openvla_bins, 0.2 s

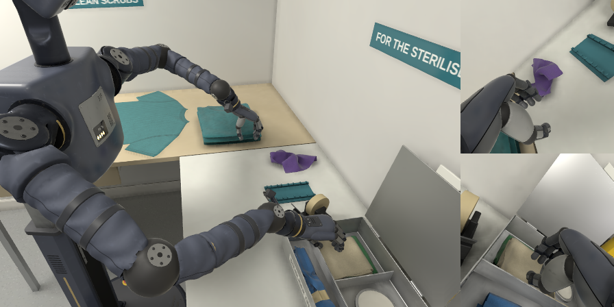R 264 243 838, 39 73 56, 91 -41 -10, 20, tips 15 29 124, 21 64 125, 4 64 125, -12 65 122, -27 67 109. L 72 -67 1207, 1 83 55, -99 7 -8, 41, tips 16 -19 124, 21 -75 125, 3 -75 125, -13 -76 121, -27 -78 109. Base. Camera 1611, -1 -83 -56

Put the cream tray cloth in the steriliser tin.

120 117 122 127 125 133 54 128 128 128 128 128 128 128 128 128 128 128 128 128 128 128 128 128 128 128 128 128 110 128 128 128 128 128 128 128 128 128 128 128 128 128 128 128 128 128 128
